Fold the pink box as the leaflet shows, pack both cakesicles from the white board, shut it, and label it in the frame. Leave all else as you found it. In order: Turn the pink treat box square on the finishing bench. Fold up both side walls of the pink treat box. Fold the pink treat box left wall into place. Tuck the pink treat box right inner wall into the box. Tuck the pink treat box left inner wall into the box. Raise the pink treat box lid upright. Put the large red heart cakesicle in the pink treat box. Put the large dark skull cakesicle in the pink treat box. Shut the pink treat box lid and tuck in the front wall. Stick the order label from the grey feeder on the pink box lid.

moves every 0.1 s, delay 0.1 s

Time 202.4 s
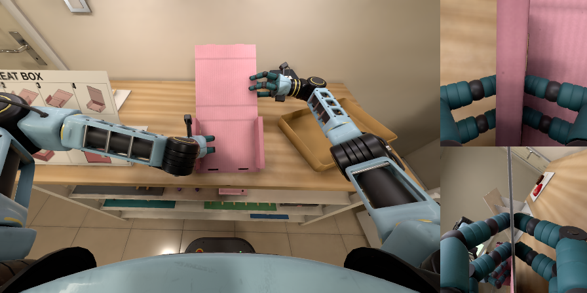C553 R527578380400495507500584555000t519492626i519505625m481506626r481493626e580574299 L479606333500574567600496505010t519513606i519488607m481487607r481513608e404546297 E500554

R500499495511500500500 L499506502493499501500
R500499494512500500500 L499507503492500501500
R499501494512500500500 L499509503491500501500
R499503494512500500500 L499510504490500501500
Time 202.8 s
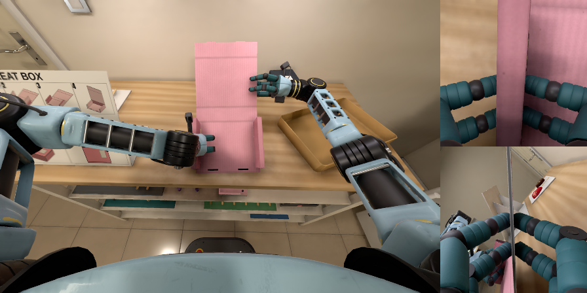C553 R527578379400494507500574567000t519492626i519505625m481506626r481493626e580575299 L479608334500581559600496505010t519513606i519488607m481487607r481513607e404547297 E500554

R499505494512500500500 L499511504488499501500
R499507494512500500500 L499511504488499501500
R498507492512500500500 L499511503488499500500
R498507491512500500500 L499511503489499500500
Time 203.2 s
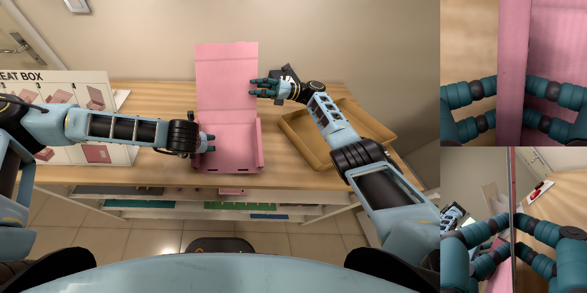C553 R527581378400494506500566575000t519492626i519505625m481506626r481493626e580577298 L479611335500587549600497505010t519514606i519488607m481487607r481513607e404547297 E500554

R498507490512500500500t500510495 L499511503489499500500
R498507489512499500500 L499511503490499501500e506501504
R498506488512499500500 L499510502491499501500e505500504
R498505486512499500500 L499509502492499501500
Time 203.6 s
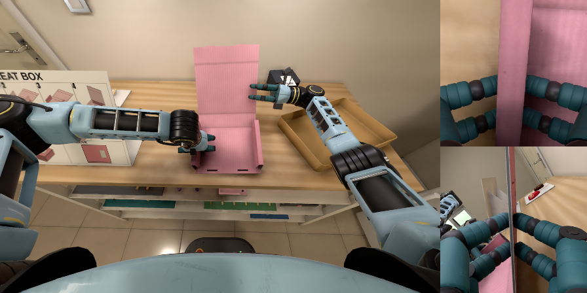C553 R527583375400493505500554584000t519492627i519505625m481506626r481493626e581580296 L479615336501592538600497505010t519514606i519488607m481487607r481513607e405548298 E500554

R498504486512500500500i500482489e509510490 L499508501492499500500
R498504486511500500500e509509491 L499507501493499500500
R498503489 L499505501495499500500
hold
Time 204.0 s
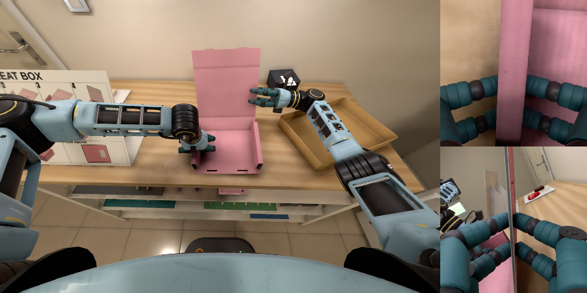C553 R527584371400493504501543590000t519492627i519505625m481507626r481494626e585583292 L479617336501595530600497505010t519514606i519488607m481487607r481513607e406548298 E500554

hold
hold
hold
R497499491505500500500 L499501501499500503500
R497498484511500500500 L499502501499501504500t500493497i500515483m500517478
